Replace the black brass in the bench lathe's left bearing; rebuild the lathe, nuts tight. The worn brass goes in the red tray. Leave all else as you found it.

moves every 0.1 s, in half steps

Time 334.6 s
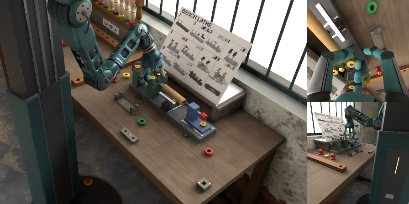C539 R511732575499600500405499530034t500475652i523513652m478513652e460697529

R535498550
R522498562t500499500
R487506543
R458504512
R445498474
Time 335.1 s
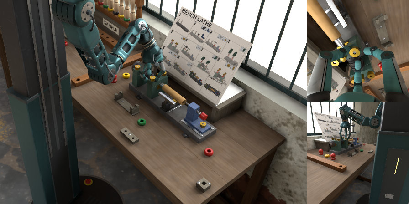C539 R510731584501600500405501531042t500466654i523513652m477513652e461695536

R456498448
R492500442t500512497
R523500456
R525502478t500501500
hold
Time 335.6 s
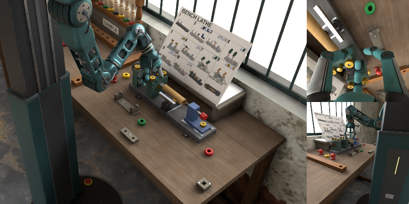C539 R509731574500600500405500531036t500475652i523513652m477513652e458698528

hold
hold
hold
R524500512
R549500526
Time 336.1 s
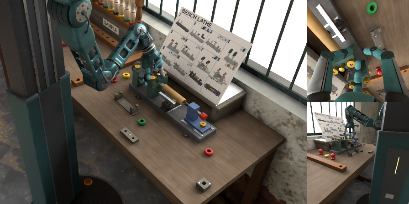C539 R510731574500600500405500531036t500474653i523513652m477513652e459697529

R538500545
R528498563
R509498560m494504503
R484498540m491505503
R456504492m497502501
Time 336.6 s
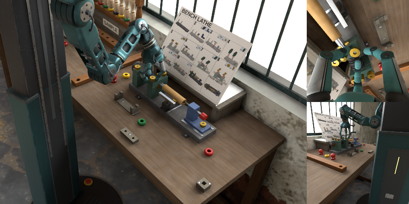C539 R510731585500600500405500531041t500468654i523513652m477514653e461695536

R452498455m500500499
R476500438t500510497m501499499
R516498448t500511497
R550502480t500503499
R561506516t500499500
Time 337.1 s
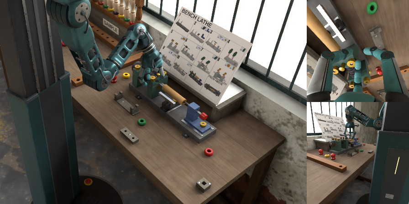C539 R510731574501600501405500531035t500476652i523513652m477513652e459697529

R538504545
R529500565m496502503
R507498562m490506505
R486498547m481511508
R474504510m478513509
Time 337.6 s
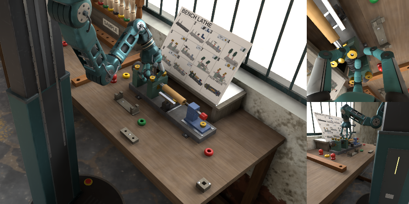C539 R509731583501600500405501531041t500466654i523513652m478513653e461695535

R463504471t500508499m494504502
R480500450t500510498m501499499
R512496449t500510497
R545498477t500502499
R560504514t500499500m502499499
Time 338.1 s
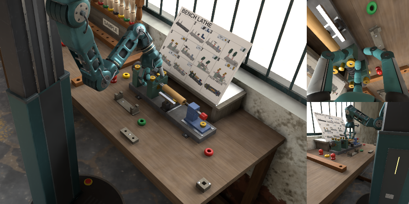C539 R510731575499600500405499530034t500476652i523513652m477513652e459697529

R540504547t500497501m501499500
R529502565
R507500562m492505504
R486498547m482510507
R474504510m478513509
